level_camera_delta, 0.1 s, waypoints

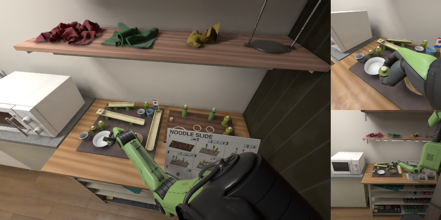R -306 672 428, -57 82 -7, -13 0 99, 28, tips 15 24 124, 24 68 125, 6 68 125, -11 43 56. Base. Head -40 45. Camera 794, 0 70 71, 100 0 0

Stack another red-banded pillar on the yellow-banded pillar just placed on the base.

R543441518500510501485t502520495i498490498m500490497r500500500 B500500500 E497498
